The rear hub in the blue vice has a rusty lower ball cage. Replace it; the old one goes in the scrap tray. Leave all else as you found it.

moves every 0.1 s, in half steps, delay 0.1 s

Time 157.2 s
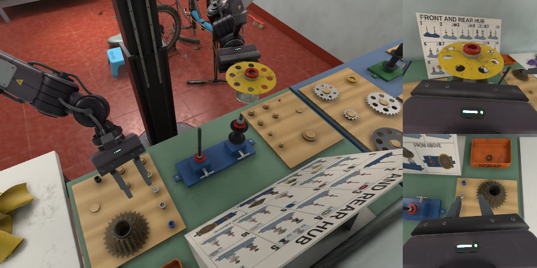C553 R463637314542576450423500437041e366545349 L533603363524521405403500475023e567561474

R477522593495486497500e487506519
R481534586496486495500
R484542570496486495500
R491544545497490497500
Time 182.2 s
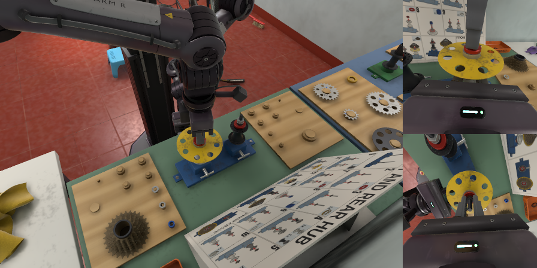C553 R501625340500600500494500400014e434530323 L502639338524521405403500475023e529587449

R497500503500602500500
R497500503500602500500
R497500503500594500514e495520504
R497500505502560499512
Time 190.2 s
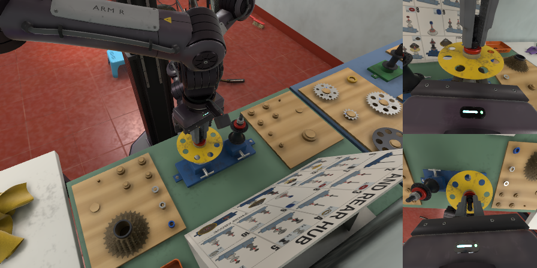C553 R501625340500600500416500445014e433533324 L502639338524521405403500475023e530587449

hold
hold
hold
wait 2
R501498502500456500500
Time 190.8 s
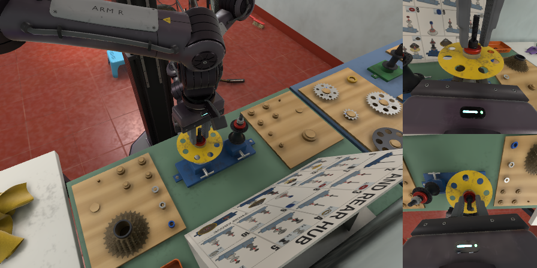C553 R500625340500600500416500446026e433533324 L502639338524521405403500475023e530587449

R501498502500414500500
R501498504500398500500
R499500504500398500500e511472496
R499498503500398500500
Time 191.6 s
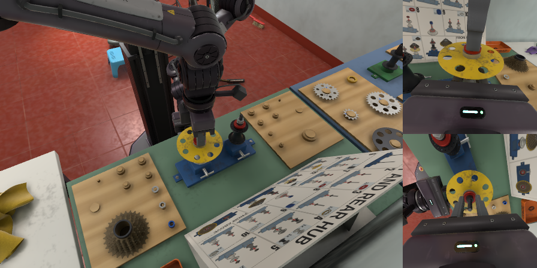C553 R501625340500600500539500408026e437523323 L502639338524521405403500475023e530587449

R501498502499398498500
R499498504500398500500e518470503
R499496504500396500500
R501496502500396500500
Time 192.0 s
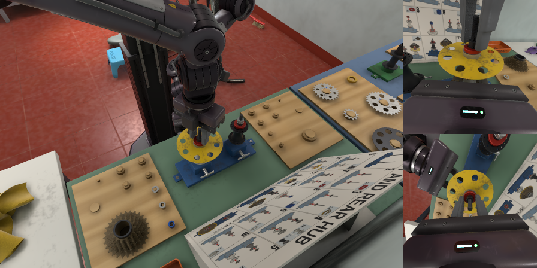C553 R500625340500600501593500462026e440516323 L502639338524521405403500475023e530587449

R501498502500398500500
R501500502500398500500e521466506
R499498503499398498500
R501498502499398498500
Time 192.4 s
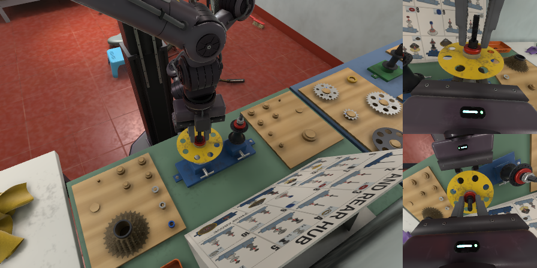C553 R501625340500600501592500539026e444509325 L502639338524521405403500475023e529586449

R499498503500398500500
R499498503500398500500e508492504
R499498503500396500500e500504500
R499498503500396500500e500506500
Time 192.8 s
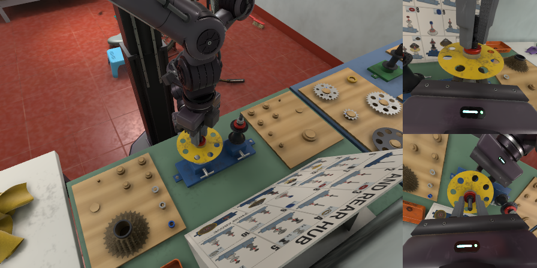C553 R500625340500600501538500592026e446506326 L502639338524521405403500475023e530587449

R501498502499398498500e505498503
R501498502499398498500e503500501
R501498502500396500500e500504500
R499500503500398500500e503500501
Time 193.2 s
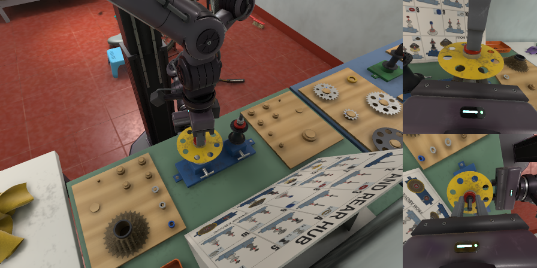C553 R501625340500600500462500592026e446506326 L502639338524521405403500475023e530587449

R499498503500398500500e500500500
R501498502500398500500
R501498502500404500500
R501498502500440500500
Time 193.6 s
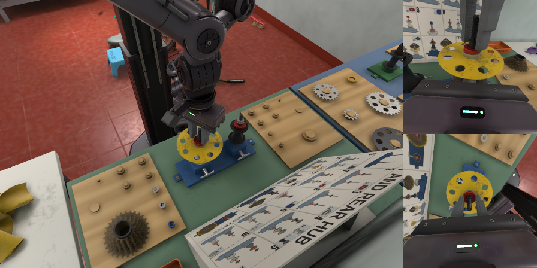C553 R501625340500600500408500539026e448504327 L502639338524521405403500475023e530587449

R499498504500480500500
hold
R499498503500500500474
hold
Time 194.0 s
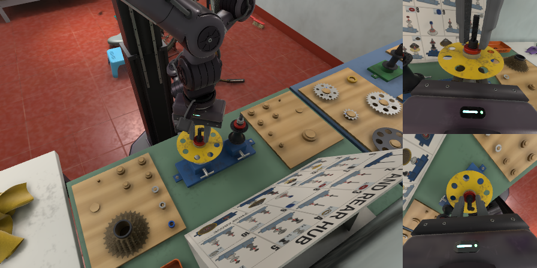C553 R500625340500600500402500522026e449503328 L502639338524521405403500475023e530587449

hold
hold
hold
hold
hold
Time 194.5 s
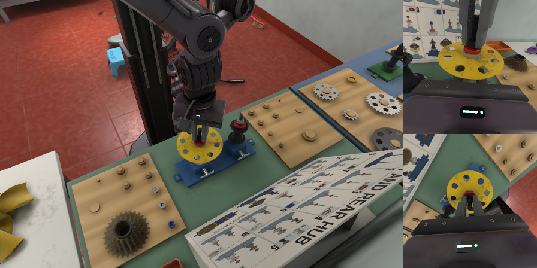C553 R501625340500600500402500522014e449503328 L502639338524521405403500475023e530587449

hold
R499500503500544500500
R499500503500588500500
R499500503500602500500
R499500503500604500500
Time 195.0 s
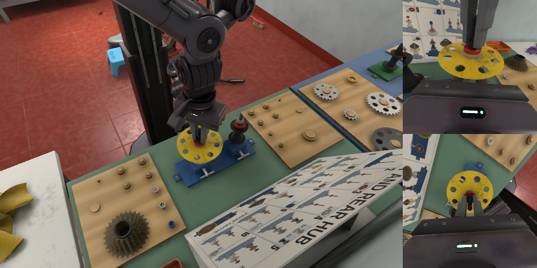C553 R501625340500600500420500560014e445508325 L502639338524521405403500475023e530587449

R497500503500604500500
R497500503498602501500
R497500503501602502500
R497500503500602500500
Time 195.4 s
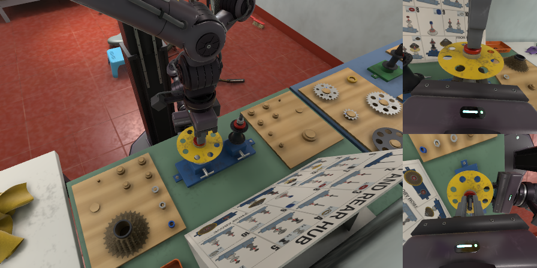C553 R501625340500600500486500599014e441515323 L502639338524521405403500475023e530587449

R497500503500602500500
R497500503501604502500
R497500505501604502500
R497500505500602500500
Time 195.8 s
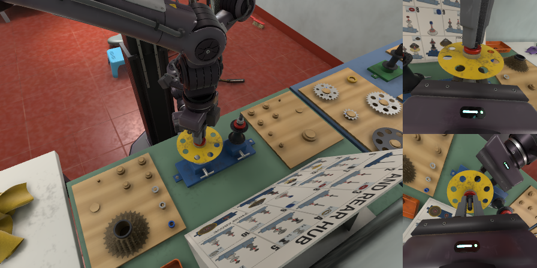C553 R501625340500600500560500580014e437522323 L502639338524521405403500475023e530587449

R497500505500602500500e492526502
R497500505501602502500
R497500505500602500500
R497500505500604500500
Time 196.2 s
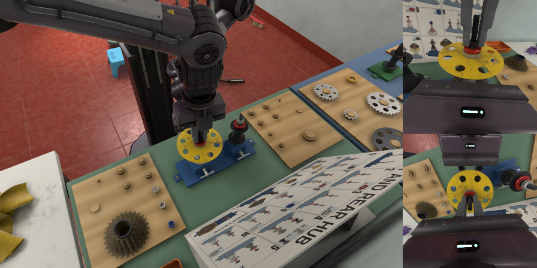C553 R501625340500600500599500514014e435528323 L502639338524521405403500475023e530587449

R497500505503604501500e498506501
R499500504502602499500
R499500504500602500500e500500500
R499500504500602500500e504498501
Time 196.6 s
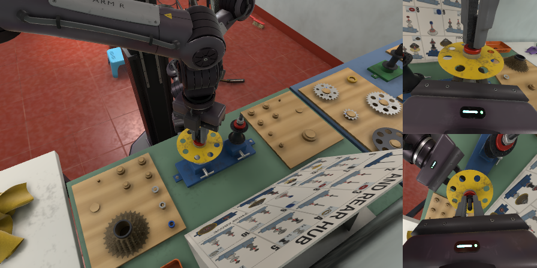C553 R501625340501600500580499440014e434530323 L502639338524521405403500475023e530587449

R499500504501602502500e504498501
R499500504500602500500e504500501
R499500504500602500500e502496499
R499500504502604499500e504498501
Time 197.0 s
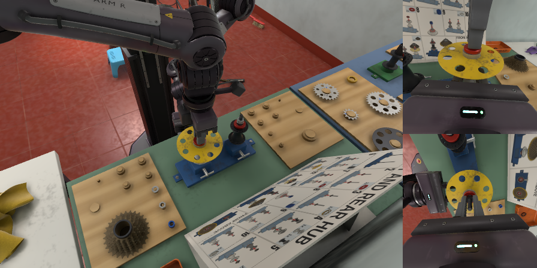C553 R501625340500600500515499401014e434529323 L502639338524521405403500475023e530587449

R499500503500604500500
R499500503500602500500e503504501
R499500503500602500500
R499500503500596500515e497514503
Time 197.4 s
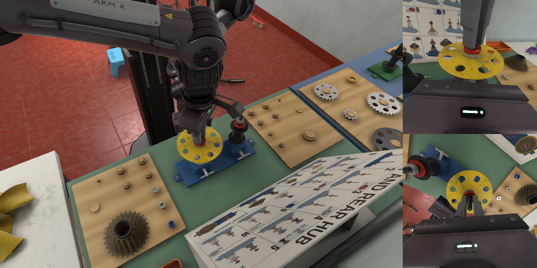C553 R501625340500600500441500419014e434530324 L502639338524521405403500475023e530587449

R499500503502560499512
R499500503500522500500
hold
hold
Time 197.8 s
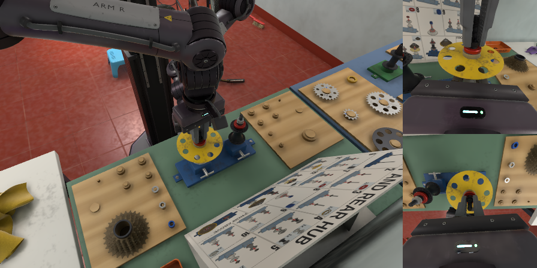C553 R501625340500600500415500447020e434531324 L502639338524521405403500475023e530587449

hold
hold
hold
R501498502500456500500
R501498502500412500500
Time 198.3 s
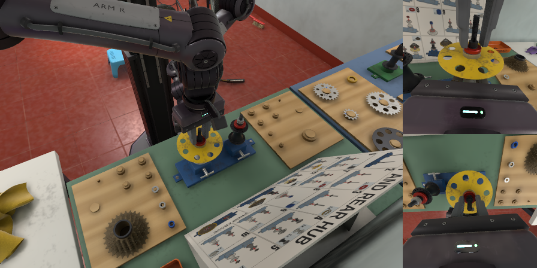C553 R500625340500600500423500436026e434531324 L502639338524521405403500475023e530587449

R501496504500398500500
R499498504500398500500e511470496
R499498503500396500500
R501498502500396500500
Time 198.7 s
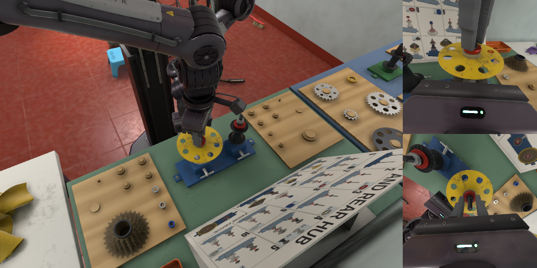C553 R500625340500600500491500400026e436525323 L502639338524521405403500475023e530587449

R501498504500398500500
R499498503500398500500e517466501
R499498503500396500500
R501498502500398500500
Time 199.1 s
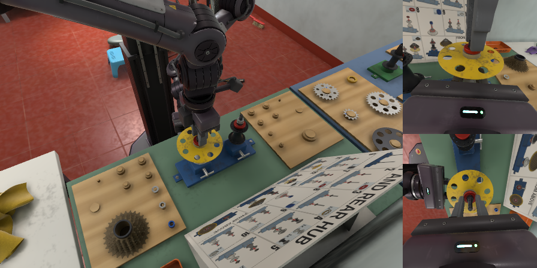C553 R501625340500600500564500423026e439518323 L502639338524521405403500475023e530587449

R499498504500398500500
R499498503500398500500e518472505
R501498502499396498500
R501498502499396498500e519468509
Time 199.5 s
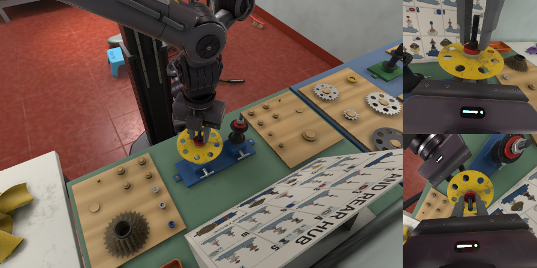C553 R501625340500600500600500491026e442512324 L502639338524521405403500475023e530587449

R499498503500398500500 Le497500499
R499498503500398500500
R501498502500398500500e513486507
R499500503500398500500e500502500
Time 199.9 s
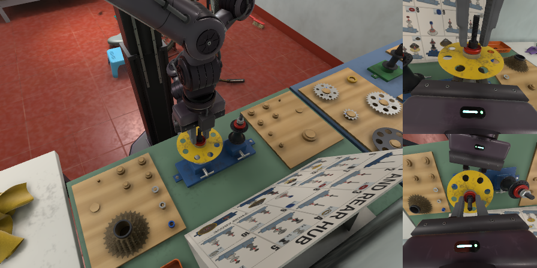C553 R500625340500600500577500564026e446506326 L502639338524521405403500475023e530587449

R499498503500398500500e500500500
R499498503500398500500e500500500
R501498504500398500500e502500499
R501498502499396498500e503498501
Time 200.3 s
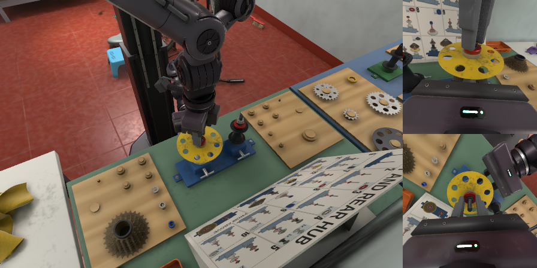C553 R501625340499600500510500599026e446506326 L502639338524521405403500475023e530587449

R501498502499396498500e497506499
R499500503500398500500e500506500
R500498500500398500500e503498501
R499498503500396500500e503500501
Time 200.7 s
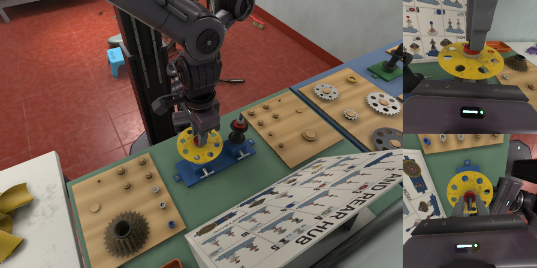C553 R500625340500600500437500577026e446506326 L502639338524521405403500475023e530587449

R499496504500396500500e505494503
R501498502500404500500
R501500502500442500500
R499500503500480500500
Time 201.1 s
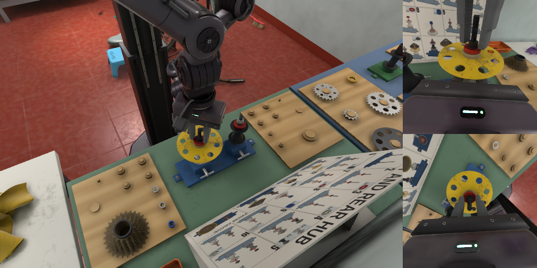C553 R501625340500600500403500524026e448504327 L502639338524521405403500475023e530587449

R499498503
R499498503498500501474
hold
hold
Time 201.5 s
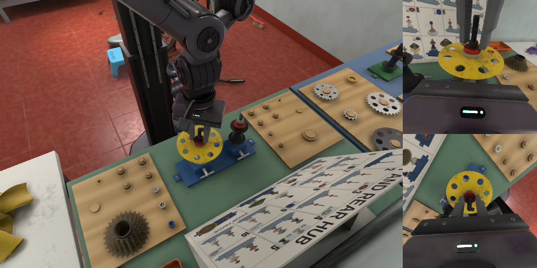C553 R500625340500600500402500522026e449503327 L502639338524521405403500475023e530587449

hold
hold
hold
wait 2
R499498503500544500500
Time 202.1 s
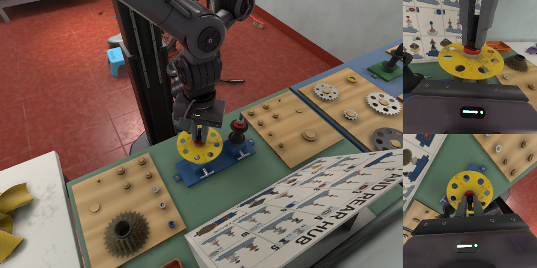C553 R501625340500600500402500522014e448503327 L502639338524521405403500475023e530587449

R499498503500588500500
R499498503500602500500
R499498503500602500500
R499498503500602500500
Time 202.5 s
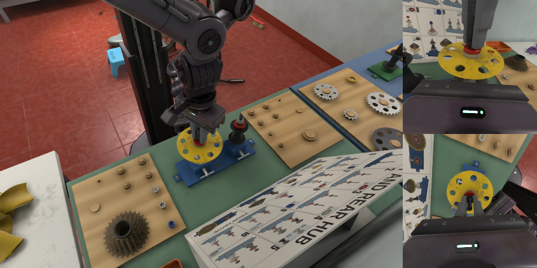C553 R501625340500600500433500575014e444510325 L502639338524521405403500475023e530587449

R497498503500602500500
R497498503500602500500
R497498503500604500500
R497498503500604500500
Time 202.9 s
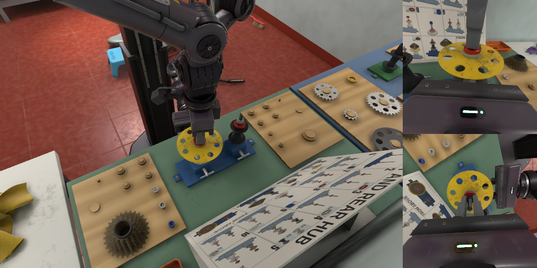C553 R501625340500600500505500600014e440518323 L502639338524521405403500475023e530587449

R497498503500602500500
R497498505500602500500
R497498505500604500500e492522500
R497498505500602500500
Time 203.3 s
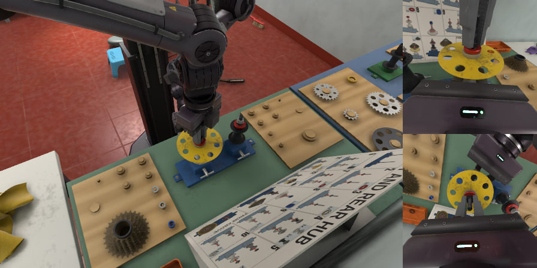C553 R501625340500600500575500566014e437524323 L502639338524521405403500475023e530587449

R497498505500602500500
R497498505500602500500
R497498505500602500500
R499498504500602500500e501506502
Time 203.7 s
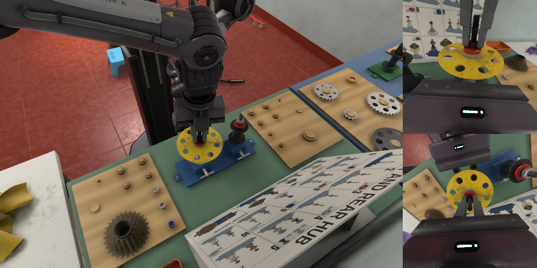C553 R501625340500600500600500495014e434530323 L502639338524521405403500475023e530587449

R499498504500604500500e503500501
R499498504500604500500e502496499
R499498504500602500500e504500501
R499498504500602500500e502496499
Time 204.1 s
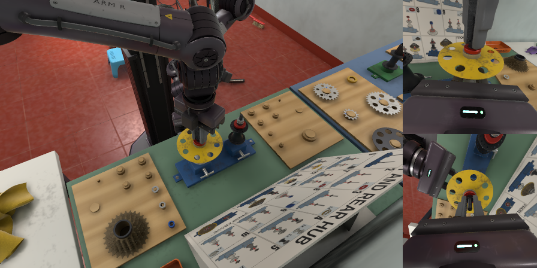C553 R501625340500600500567500426014e434529323 L502639338524521405403500475023e530587449

R499498504500604500500e500500500
R499498504500602500500e500500500
R499498504500602500500e500500500
R499498503500602500500e504498501
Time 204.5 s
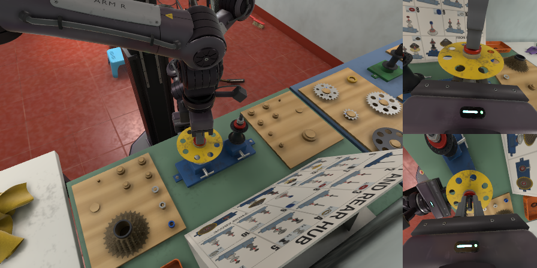C553 R501625340500600500495500400014e434529323 L502639338524521405403500475023e530587449

R499498503500604500500e500500500
R499498503500604500500
R499498503500596500515
R499498503500558500512
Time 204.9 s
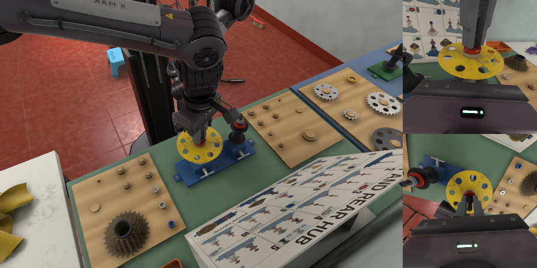C553 R501625340500600500426500433014e434532324 L502639338524521405403500475023e530587449

R499498503500520500500
hold
hold
hold
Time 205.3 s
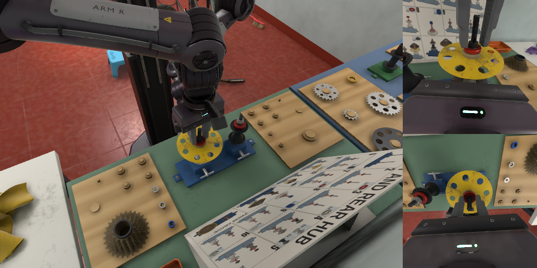C553 R500625340500600500416500446026e433533324 L502639338524521405403500475023e530587449

hold
hold
R501498502500456500500e508484498
R501498502500414500500
R499498503500398500500
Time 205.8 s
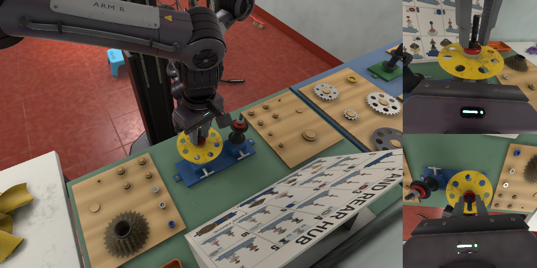C553 R501625340500600500437500422026e434530323 L502639338524521405403500475023e530587449

R499500504500396500500e510472497
R501498504500398500500
R499498503500398500500
R499498503500398500500e510474499
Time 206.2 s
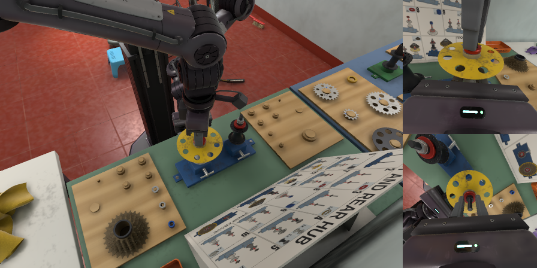C553 R500625340500600500510500401026e436524323 L502639338524521405403500475023e530587449

R501498502499398498500
R501498502500398500500e515470502
R499498503500396500500
R501498504500396500500e518466505
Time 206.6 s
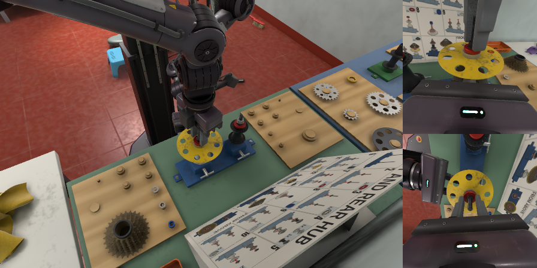C553 R501625340500600500578500437026e439518323 L502639338524521405403500475023e530587449

R499498504500398500500
R499498503499398498500
R501498502499398498500
R501498502500396500500e527466512
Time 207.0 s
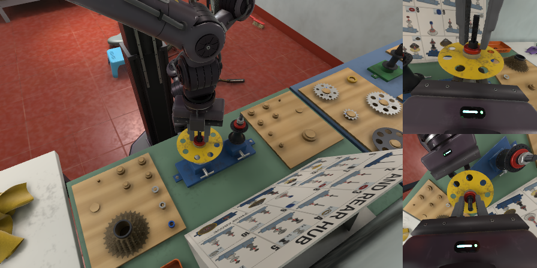C553 R500625340500600501600500510026e443511324 L502639338524521405403500475023e530587449

R501498502500396500500
R499498503500398500500e513484507
R499498503500398500500e504498501
R499498503499398498500e503498501
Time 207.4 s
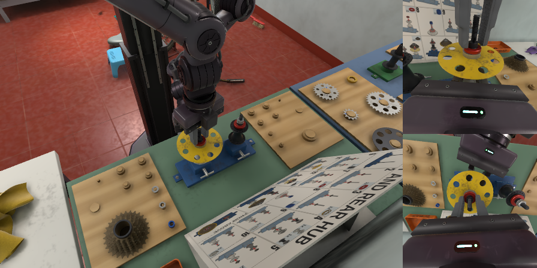C553 R501625340499600501563500577026e446507326 L502639338524521405403500475023e530587449

R499498503499398498500e503500501
R499498503500398500500e505498503
R501498502500396500500e503498501
R501500504500396500500e500506500
